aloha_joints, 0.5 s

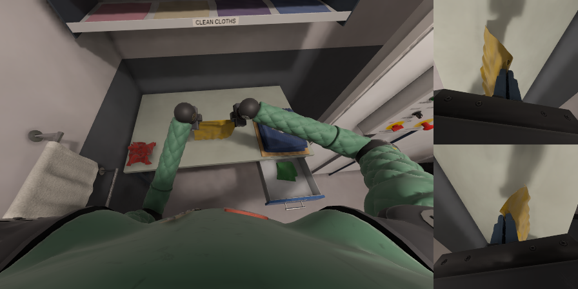R joints 45 44 -67 123 34 -76 -26, 677 -97 1045, 48 20 -86, -86 -8 -50, 3. L joints 7 8 -19 125 5 -98 -64, 659 105 1046, 51 -11 -85, 86 8 50, 2. Torso joints 921. Base. Head 0 58. Camera 131 -3 1665, 52 0 -85, 0 -100 0
[0.126, 0.137, -0.333, 2.187, 0.093, -1.710, -1.113, 0.02, 0.781, 0.770, -1.175, 2.140, 0.600, -1.321, -0.459, 0.02, 0.921, 0.000, 0.000, 0.000, -0.002, 1.013]

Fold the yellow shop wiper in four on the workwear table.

[0.126, 0.138, -0.331, 2.174, 0.098, -1.706, -1.114, 0.00, 0.778, 0.767, -1.176, 2.127, 0.606, -1.313, -0.465, 0.00, 0.921, 0.000, 0.000, 0.000, -0.003, 1.010]
